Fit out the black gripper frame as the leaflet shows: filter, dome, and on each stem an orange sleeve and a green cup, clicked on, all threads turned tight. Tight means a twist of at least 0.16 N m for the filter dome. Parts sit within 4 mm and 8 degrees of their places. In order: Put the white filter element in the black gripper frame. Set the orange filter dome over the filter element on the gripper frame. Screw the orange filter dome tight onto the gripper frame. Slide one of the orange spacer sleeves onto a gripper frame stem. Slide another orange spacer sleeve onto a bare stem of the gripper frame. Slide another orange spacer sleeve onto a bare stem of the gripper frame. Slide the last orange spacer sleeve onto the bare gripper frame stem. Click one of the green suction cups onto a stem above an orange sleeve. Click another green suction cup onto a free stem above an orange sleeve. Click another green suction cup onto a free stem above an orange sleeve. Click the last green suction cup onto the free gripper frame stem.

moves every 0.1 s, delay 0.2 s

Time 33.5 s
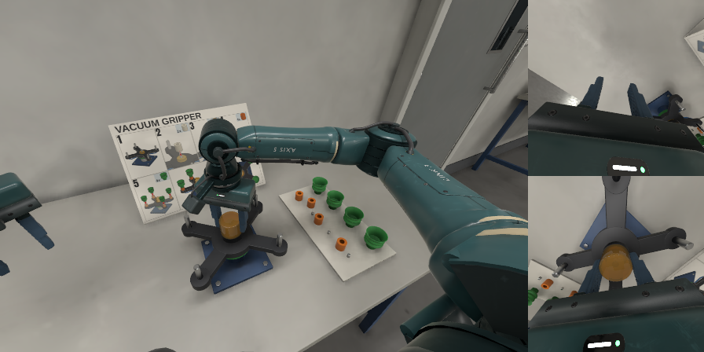C537 R485592326500600500407500536049e559546330 L408574294500600501559499581044e374530227

R499502500500555499500e497500500
R498502500500556499500
R498502500500556499500
R498502500500556499500
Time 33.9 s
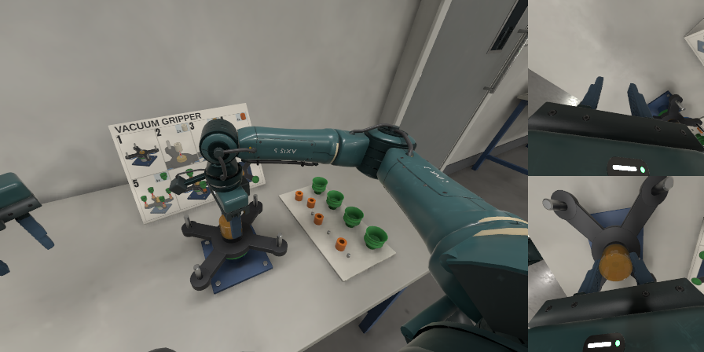C537 R485592326500600500460500592049e559546330 L408574294500600501559499581044e374530227

R498502500499556499500
R498502500499556499500
R498502501499556499500
R498502501499556499500
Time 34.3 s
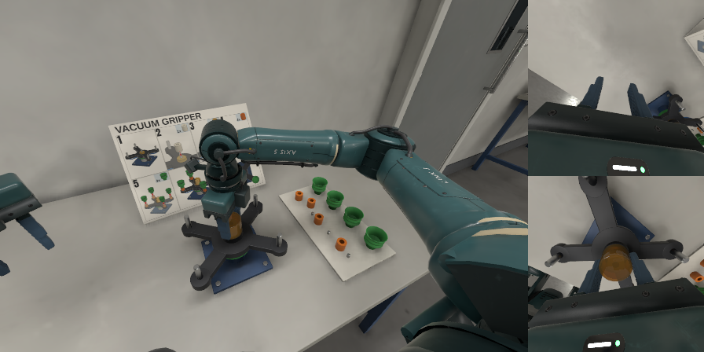C537 R485592325500600501530500595049e559547330 L408574294500600501559499581044e374530227

R498502501499556500500
R498502501499556500500
R498502501499556499500e497501500
R498502502499556500500
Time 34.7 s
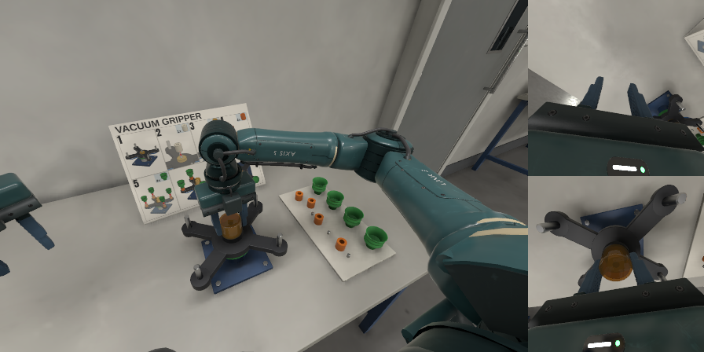C537 R485593325500600501594500535049e558549330 L408574294500600501559499581044e374530227

R499502502500556500500
R499502502500556499500
R499502502500552500500
R499502502499534500500
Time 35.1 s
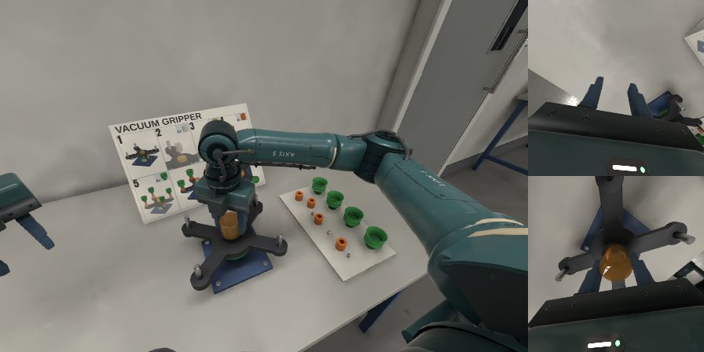C537 R485593325500600500590500457049e558549330 L408574294500600501559499581044e374530227

hold
hold
hold
R500500501500500500500
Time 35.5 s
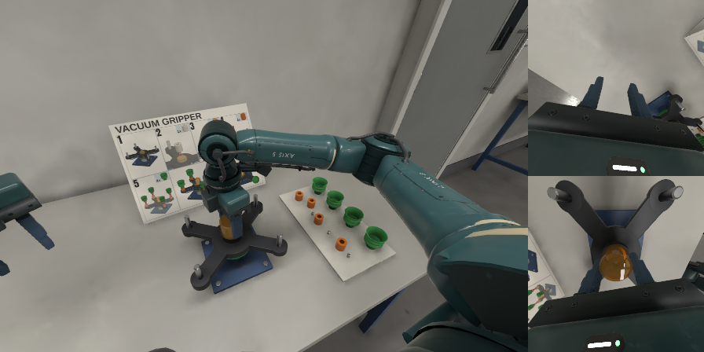C537 R484593325500600500559501419049e558551330 L408574294500600501559499581044e374530227

hold
hold
hold
R500500500
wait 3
R500501500500499500513
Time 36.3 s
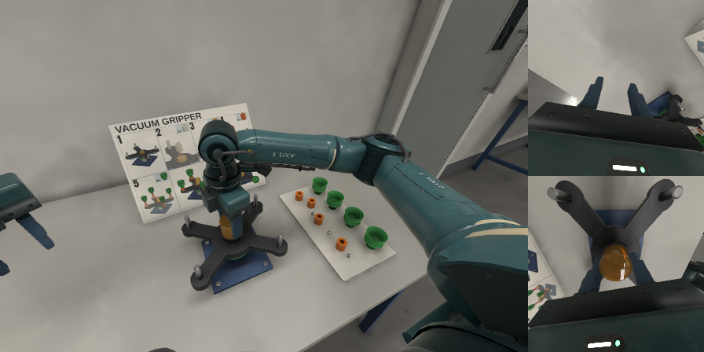C537 R485593325500600500559501419049e558550329 L408574294500600501559499581044e375530227

R500501500500495500500
R500501500499477500500
R500501500499457500500
R500500500500447500500
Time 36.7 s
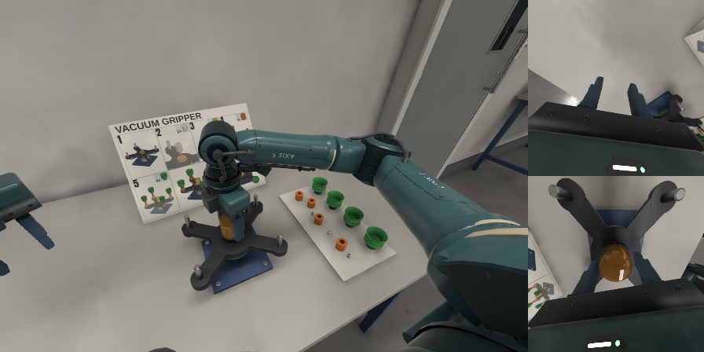C537 R485593325500600500564500424062e558551329 L408574294500600501559499581044e374530227

R500500500501445500500
R499500500500445501500
R500500500500445501500
R500500500500445500500
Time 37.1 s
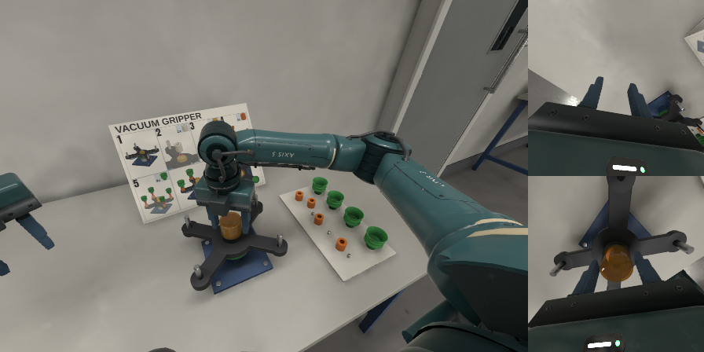C537 R485593325500600500599500489062e558550330 L408574294500600501559499581044e374530227

R500500500500445500500
R500500500500445500500
R500500500500445501500
R500500500500445501500
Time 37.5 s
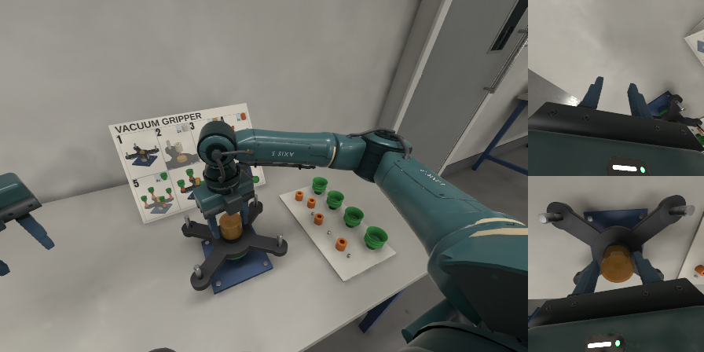C537 R484593325500600500577500564062e558549330 L408574294500600501559499581044e375530227

R500500500500445500500
R500500500500445500500
R500500500500444500500
R500500500500444500500
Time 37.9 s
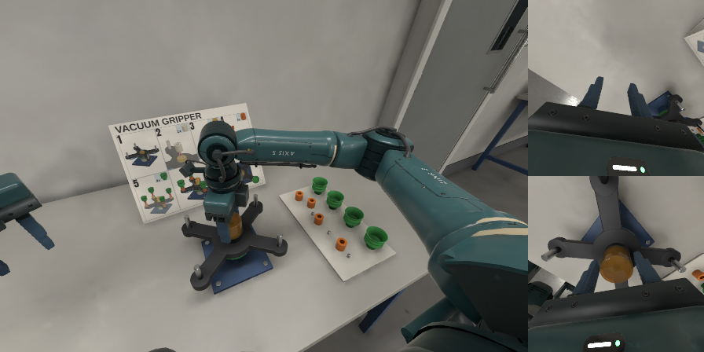C537 R484593325500600500507500600062e558548330 L408574294500600501559499581044e374530227

R500500500499445500500
R500500500499445500500
R500500500500445501500
R500500500500445501500
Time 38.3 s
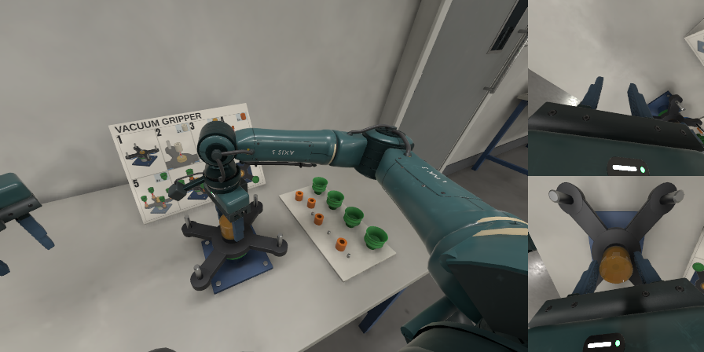C537 R484593325500600500440500580062e558547330 L408574294500600501559499581044e374530227

R500500500500445500500
R500500500500445500500
R500500500500445500500
R500500500500445500500
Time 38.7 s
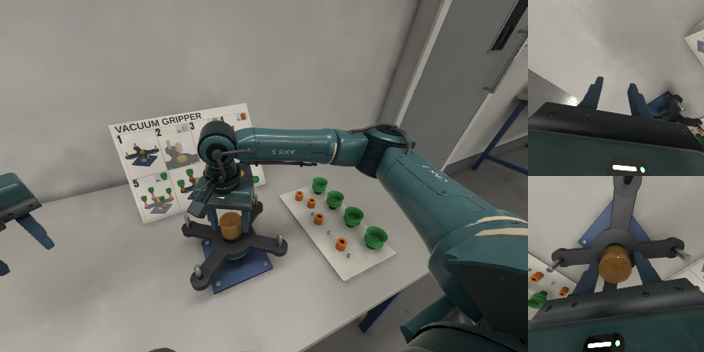C537 R484593325500600500400500502062e558546330 L408574294500600501559499581044e374530227

R500500500499445500500
R500500500499445500500e500496500
R500500500500449501479
R500500500500466501500
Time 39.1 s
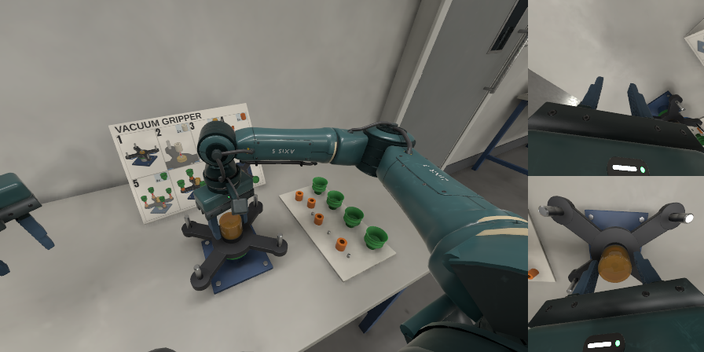C537 R485593325500600500429500429062e558546330 L408574294500600501559499581044e375530227

R500501500500485500500
R500500500
hold
L500500500
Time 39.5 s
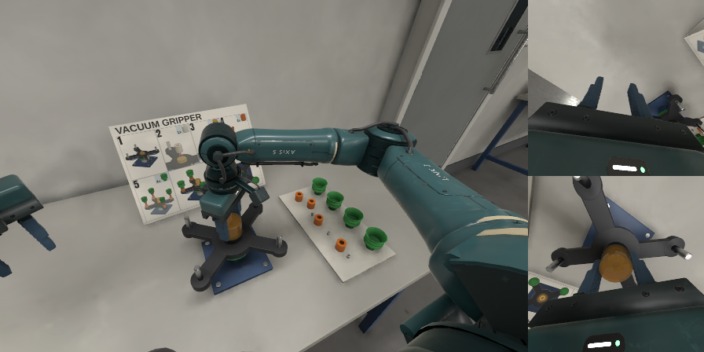C537 R485594325500600500464500407050e558545330 L408575294500600501559499581044e374530227

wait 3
R499500499500523500500
R499500499500545500500
R499500499500555499500
R499500499500556499500
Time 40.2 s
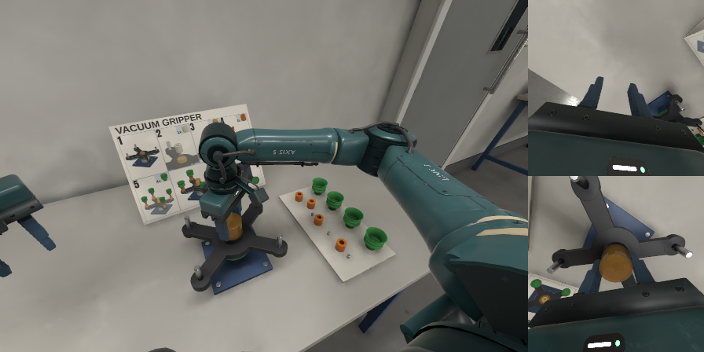C537 R485594325500600500453500412049e559545330 L408575294500600501559499581044e374530227

R499500499500556499500
R499500499500556499500
R499500499500556499500e498498501
R499500499500556499500
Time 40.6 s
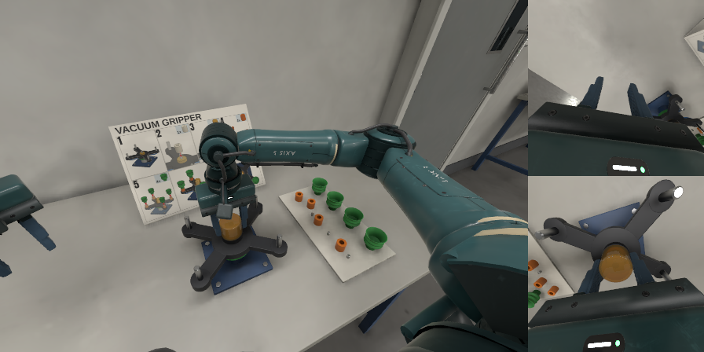C537 R485594325500600500404500472049e559547330 L408575294500600501559499581044e374530227

R499500499500557499500
R499500499499557499500
R498500499499556499500
R498500499499556499500
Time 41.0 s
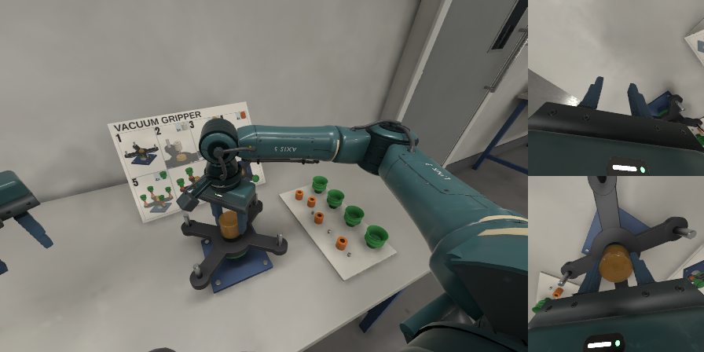C537 R485592325499600501414499551049e559545330 L408573294500600500559500581044e374529227

R498500499499556499500
R498500499499556499500
R498500499499557499500
R498500499499557500500
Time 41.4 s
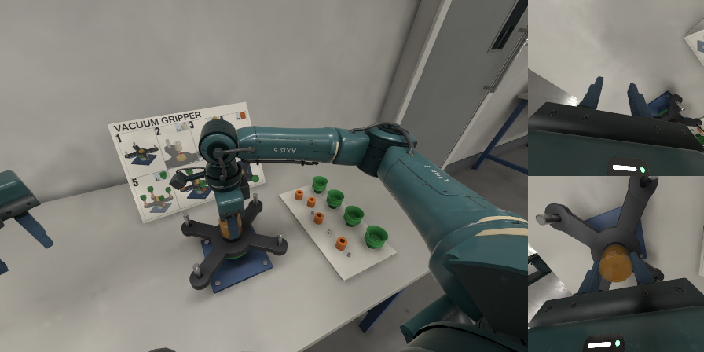C537 R485592325500600501478499597049e559546330 L408573294500600501559500581044e374529227

R498500499499556500500
R498500500500556500500
R498500500500556500500
R498500500499557500500
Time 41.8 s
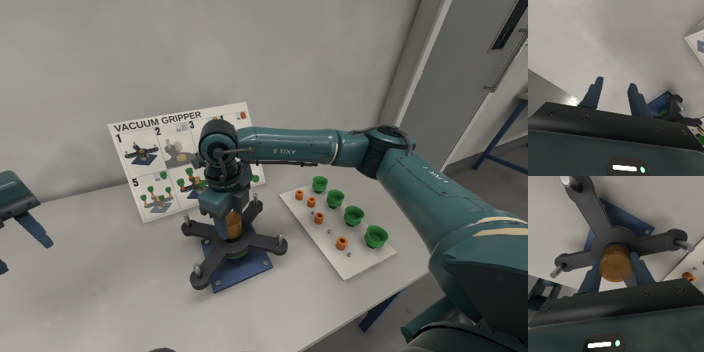C537 R485592325500600501556500583049e558547330 L408573294500600501559499581044e374529227

R498500500499557500500
R498500500500556500500
R498500500500556500500
R499500500499556500500
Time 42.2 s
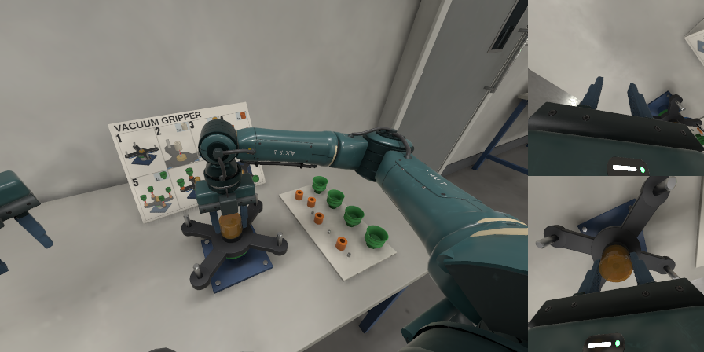C537 R485592325500600500599500516049e558548330 L408573294500600501559499581044e374529227

R499500500499557500500
R499500500500553499500
R499500500499533499500
R499500500499513500500
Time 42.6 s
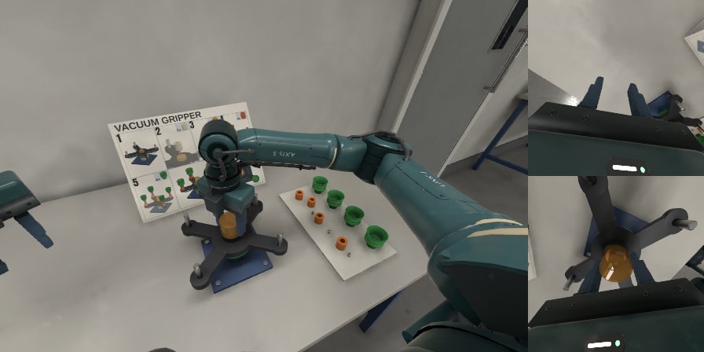C537 R485592325500600501579501439049e558550329 L408573294500600501559499581044e375529227

hold
hold
R499500500499499500513
R499500500499494500500
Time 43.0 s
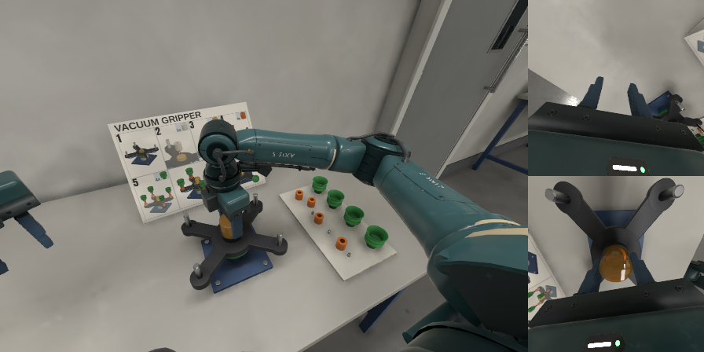C537 R485592325500600501558501418049e558551329 L408573294500600501559499581044e374529227

R499500500499475500500
R500500500500456500500
R501500500500447500500
R501500500500445500500
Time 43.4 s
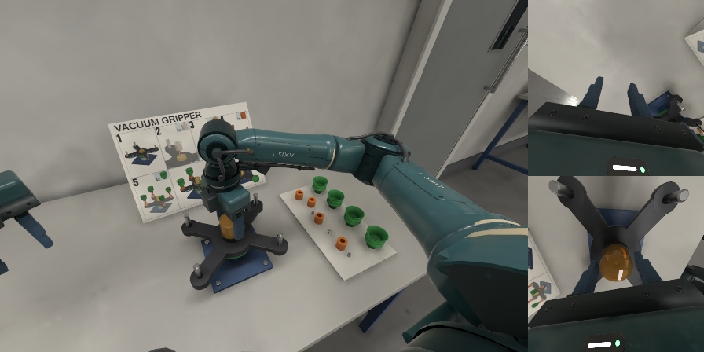C537 R484592325500600500570500428062e558550329 L408573294500600501559499581044e375529227

R500500500500445500500
R500500500500445501500e501494500
R500500500500445501500
R500500501500444500500
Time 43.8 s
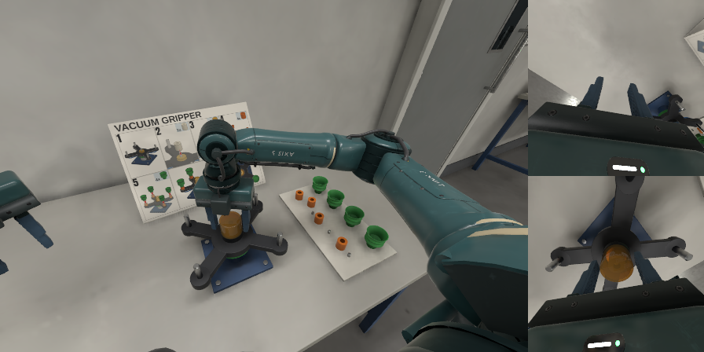C537 R485592325500600500600500499062e558549330 L408573294500600501559499581044e375529227

R500500500500444500500
R500499500500445500500
R501500500500445501500
R500500500499445501500
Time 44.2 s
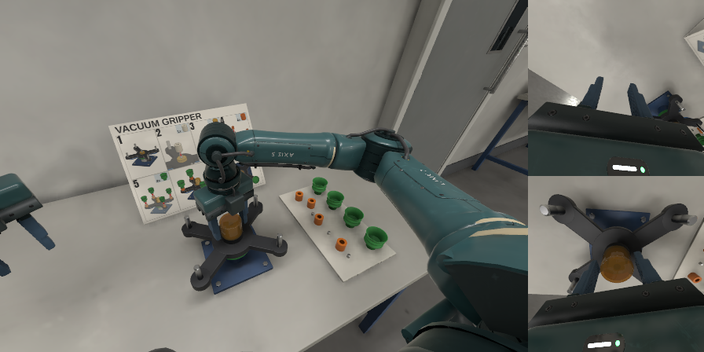C537 R484594325500600500576500565062e558548330 L408574294500600501559499581044e374530227

R500500500499445500500
R500500500500445500500
R500500500500445500500
R500500500500445501500
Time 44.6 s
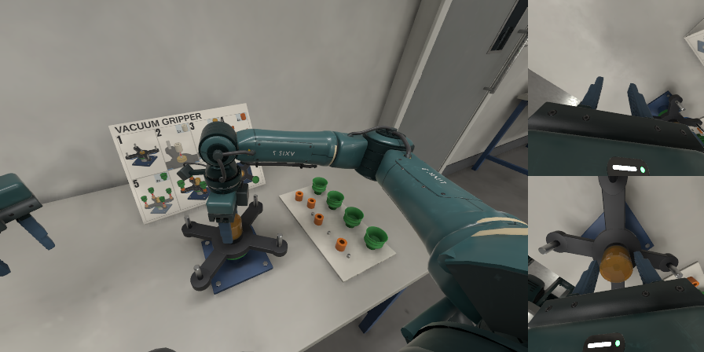C537 R485593325500600500496500600062e558547330 L408574294500600501559499581044e374530227

R500500500500444501500
R500500500500444500500
R500500500500445500500
R500500500500445500500
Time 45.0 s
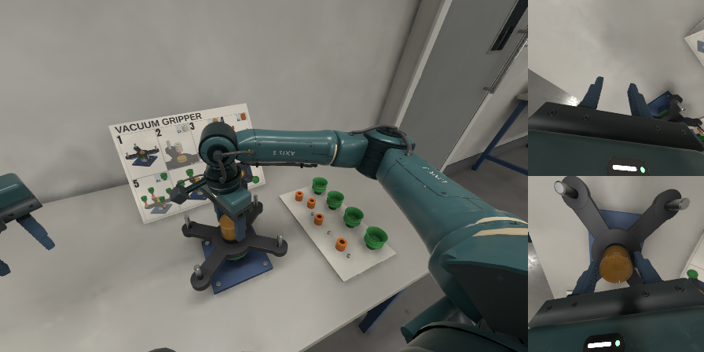C537 R485594325500600500425500566062e559547330 L408574294500600501559499581044e374530227

R500500500500445500500
R500500500500445500500
R500500500499445501500
R500500500499445501500
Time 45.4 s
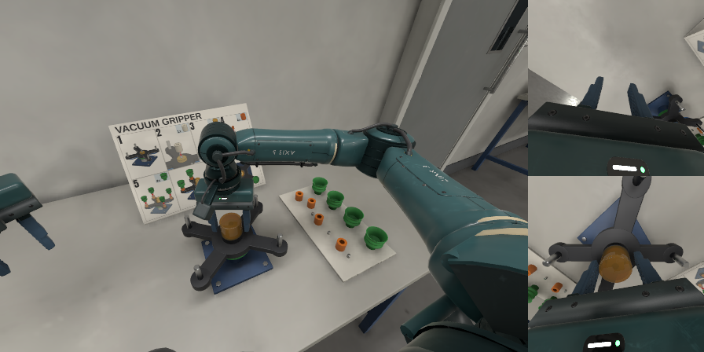C537 R485593325500600500400500491062e558546330 L408574294500600501559499581044e374530227

R500500500500445500500
R500500500500448500479
R500500500500466500500
R500500500500485500500
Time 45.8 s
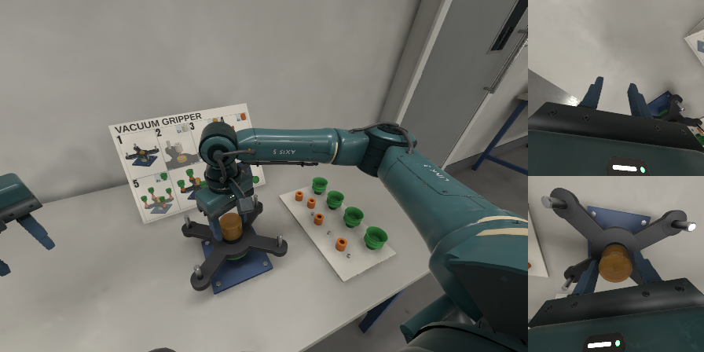C537 R485594325500600500437500422062e559545330 L408574294500600501559499581044e374530227

hold
hold
hold
hold
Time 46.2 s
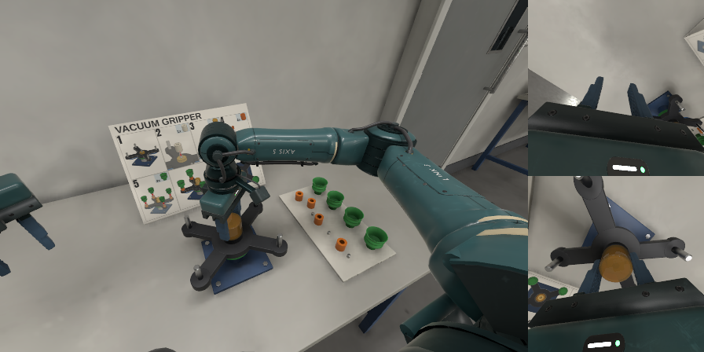C537 R485594325500600500465500406049e558545330 L408574294500600501559499581044e374530227

R499500499500523500490
R499500499500546500500e499499500
R499500499500556500500
R499500499500556500500
R499500499500556499500
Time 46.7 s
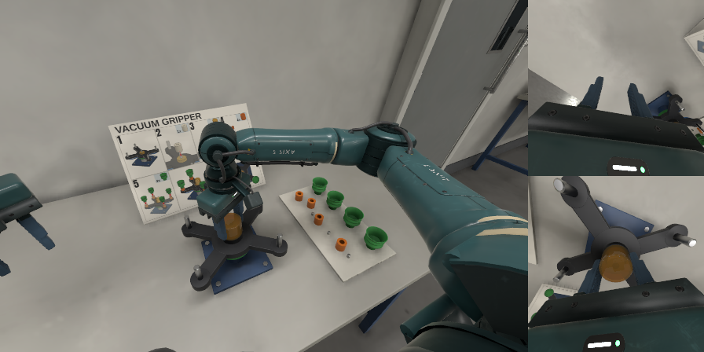C537 R485594325500600500438500422049e558545330 L408574294500600501559499581044e374530227

R499500499500556499500
R499500499500557499500
R499500499500557499500
R499500499500557499500
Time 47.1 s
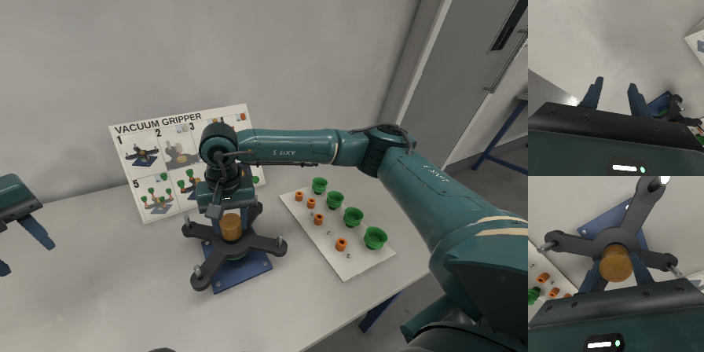C537 R485594325500600500402500481049e559546330 L408574294500600501559499581044e374530227

R499500499500556499500
R499500499500556499500e497500500
R499500499499557499500
R498500499499557499500
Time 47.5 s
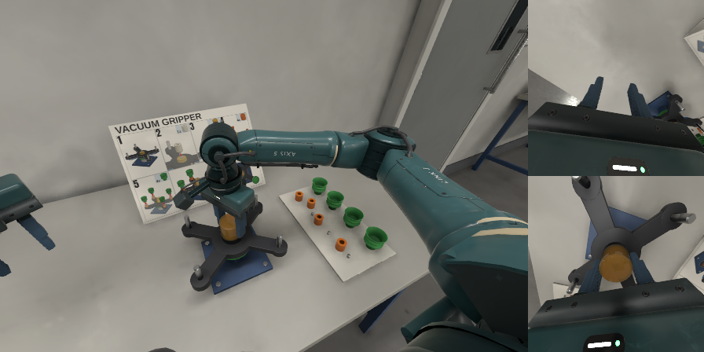C537 R485594325499600500419499559049e559547330 L408574294500600501559499581044e374530227

R498500499499557499500
R498500499499557499500
R498500499499557499500
R498500499499556499500e499499501
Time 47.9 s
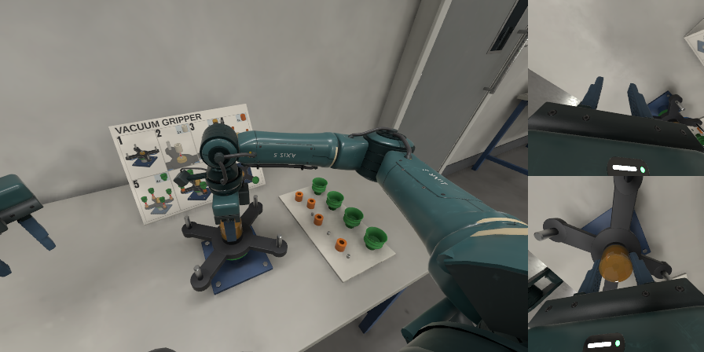C537 R485594325499600501487499599049e559548330 L408574294500600501559499581044e374530227

R498500499499556499500
R498500500499557500500
R498500500499557500500
R498500500499557500500
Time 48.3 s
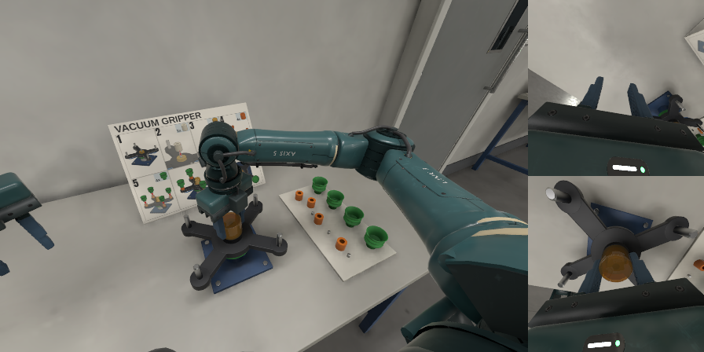C537 R485593325500600501571500570049e558547330 L408573294500600500559500581044e374530227

R498500500499557500500
R499500500499557500500
R499500500499556500500
R499500500499556500500
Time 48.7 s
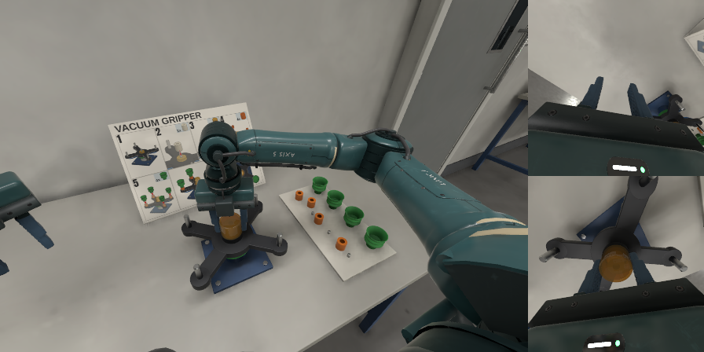C537 R485593325500600501600500496049e558549330 L408573294500600501559499581044e374529227

R499500500499553500500
R499500500499534500500
R499499500499513500500
hold
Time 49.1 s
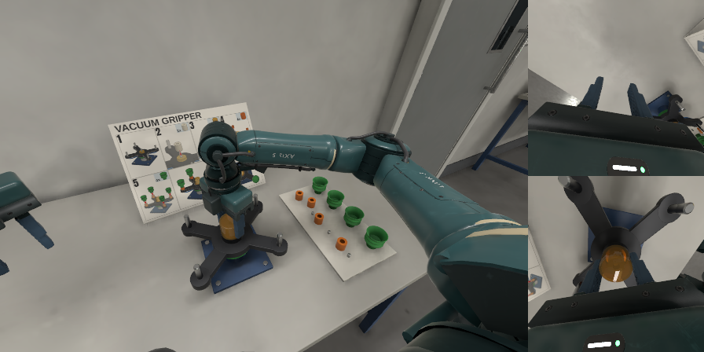C537 R485593325500600501567500426049e558550329 L408573294500600501559499581044e374529227

hold
R499499500499498500514
R499499500499494500500
R499500500499476500500
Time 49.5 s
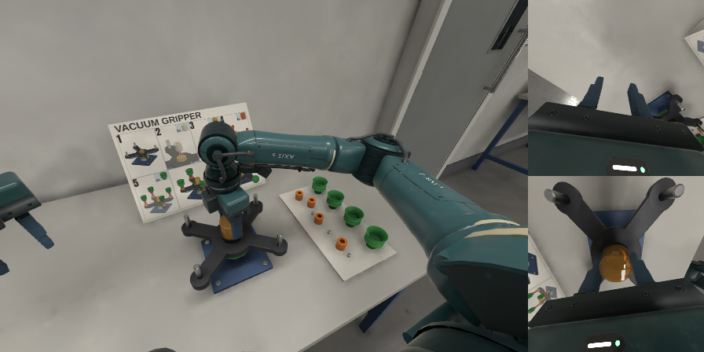C537 R485593325500600501558500418049e558551329 L408573294500600501559499581044e374529227

R500500500499456500500
R501500500500446500500
R501500500500445501500
R500500500500445501500
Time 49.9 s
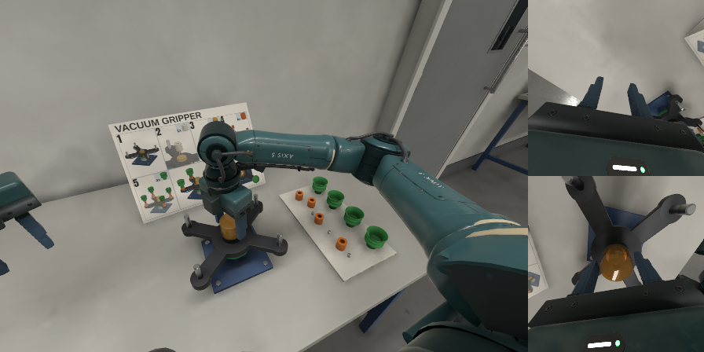C537 R484593325500600500581500442063e558550329 L408573294500600501559499581044e375529227

R500500500500444500500
R500500500500444500500
R500500500500445500500
R500500500500445500500
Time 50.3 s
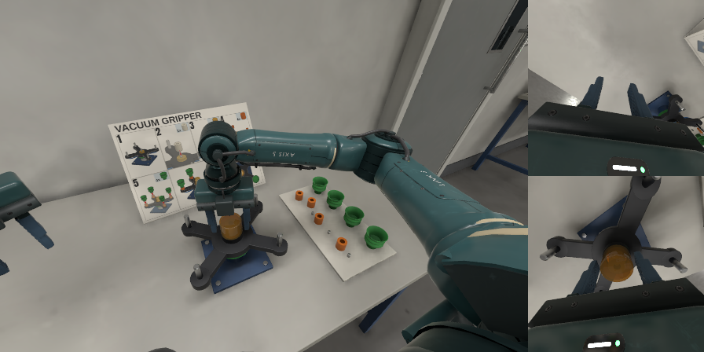C537 R485593325500600500598500519063e558549330 L408573294500600501559499581044e374529227

R500500500500445501500
R500500500499445501500
R501500500500445500500
R500500500500445500500
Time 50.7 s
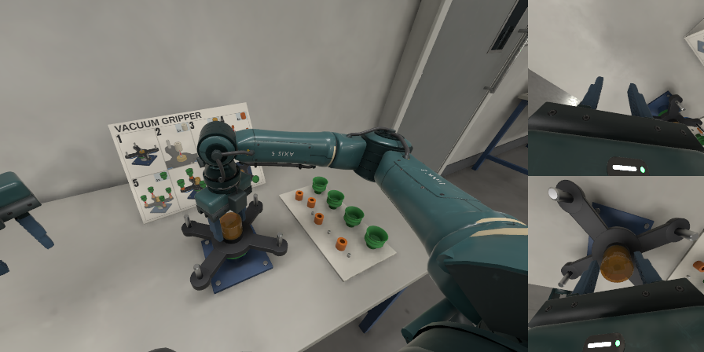C537 R484593325500600500554500584063e558548330 L408573294500600501559499581044e375529227

R500500500500444500500e500495500
R500500500500444501500
R500500500500445501500
R500501500500445500500
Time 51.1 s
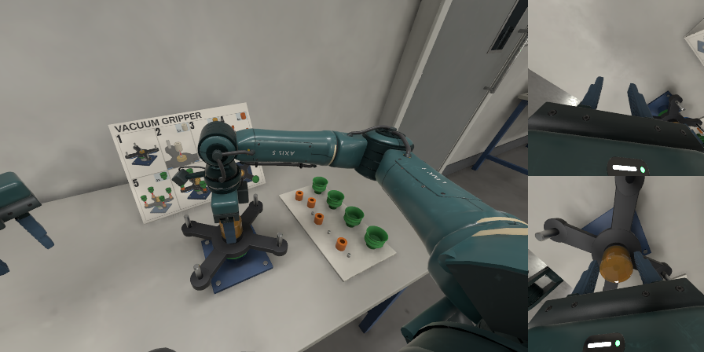C537 R485594325500600500476500597063e558547330 L408574294500600501559499581044e375530227

R499500500500448500479
R500500500500466500500
R500500500500486500500
hold
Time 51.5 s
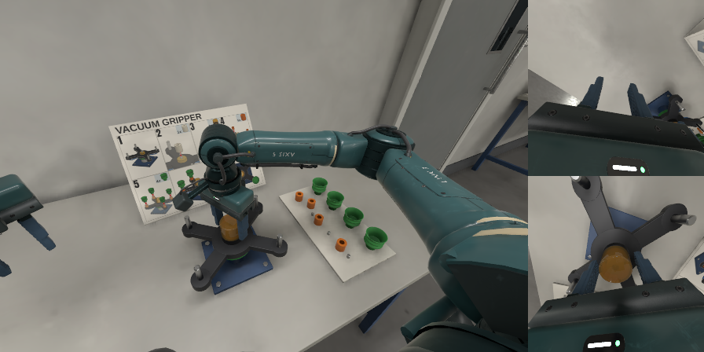C537 R485594325500600500414500551061e558547330 L408574294500600501559499581044e374530227

hold
hold
hold
R499500500500521500490
R499500500500542500500
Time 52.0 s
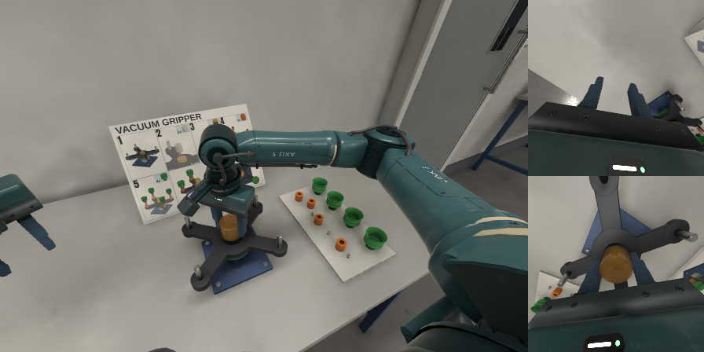C537 R485594325500600500408500540049e558547330 L408574294500600501559499581044e374530227

R499500500500551500500
R500500500500551500500
R500500500500551500500
R500500500500551499500e499500500
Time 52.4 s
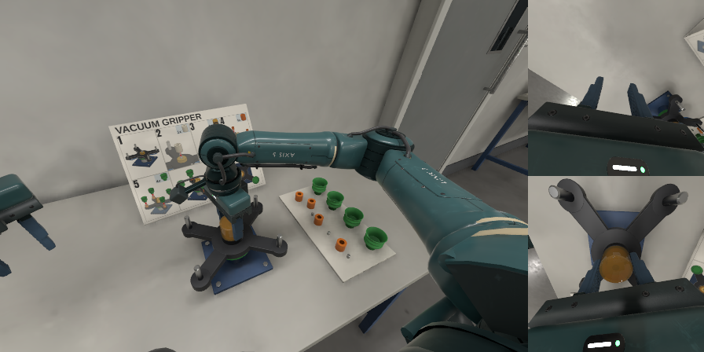C537 R485594325500600500445500583049e558548330 L408574294500600501559499581044e374530227

R500500500500551499500
R500500500500551499500
R500500499500551499500
R500500499500551499500
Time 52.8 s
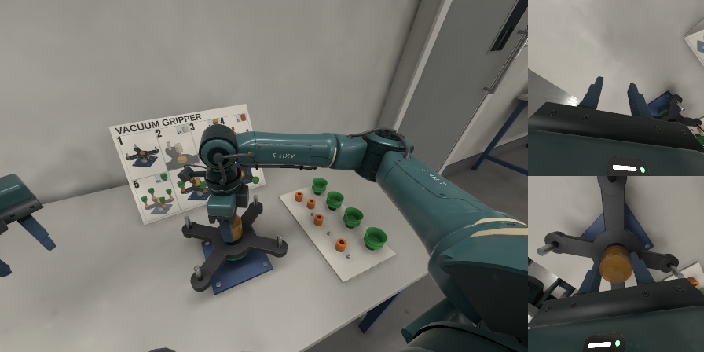C537 R485595325500600500516500599049e558548330 L408574294500600501559499581044e374530227

R500500499500551499500
R500500499500551499500
R500499499499551499500
R499499499499551499500e500498501
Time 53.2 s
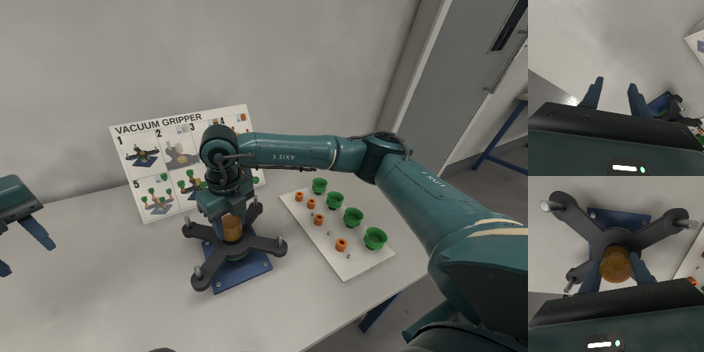C537 R485595325500600501579500561049e558550329 L408575294500600501559499581044e374530227

R499499499499551499500
R499499499499550499500
R499499499500546499500
R499499499500539499500
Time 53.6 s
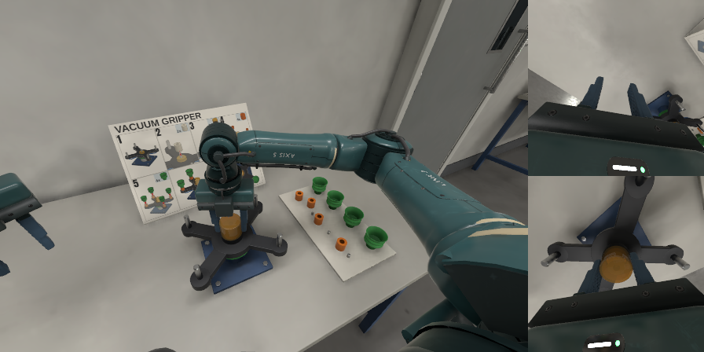C537 R485594325500600500600500492049e558549330 L408574294500600500559500581044e374530227

R499499499499529499500
R499499499499519500500
R498499499499510500500
hold
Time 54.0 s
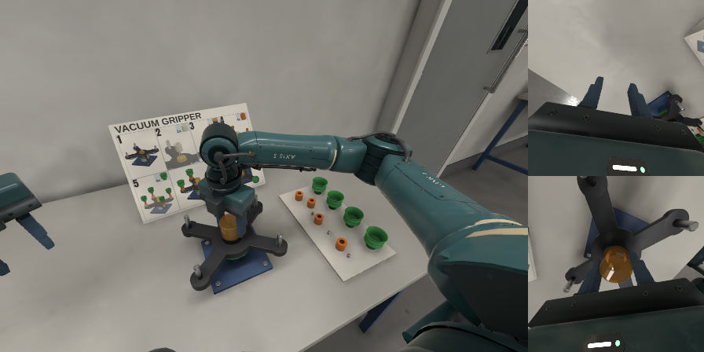C537 R485594325500600501583501445049e558550329 L408574294500600501559499581044e374530227

hold
hold
R500500500500500500500
hold
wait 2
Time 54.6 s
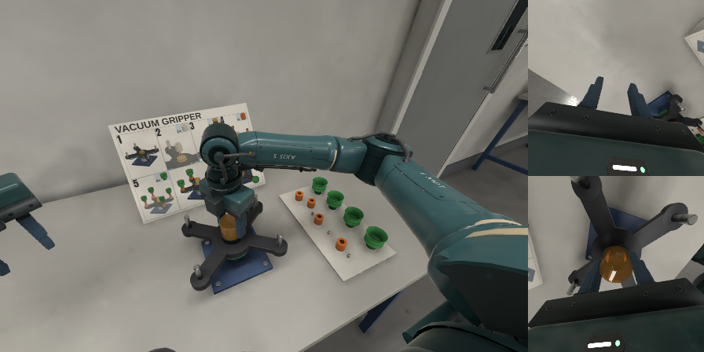C537 R485594325500600501581501441049e559550329 L408574294500600501559499581044e374530227

R499500500500500500519
R499499499500501500500
R499499499
R499499499
hold
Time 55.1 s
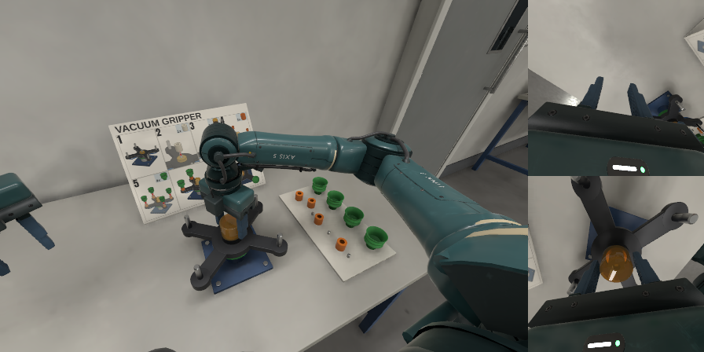C537 R485594325500600500580501440063e558550329 L408574294500600501559499581044e374530227

R500499500
R500495501
R500488501
R503480502
